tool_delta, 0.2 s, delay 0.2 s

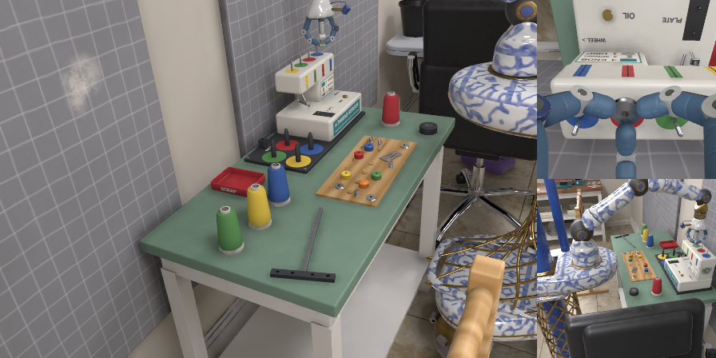R 129 459 1649, 0 100 0, -86 0 -50, 20, tips 0 -18 132, 16 9 132, -16 8 132. Base. Camera 1470, -5 50 87, 100 10 0

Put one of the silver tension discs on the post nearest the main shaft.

R431475490500499501485t500502499i498499498m502499498 B500500500
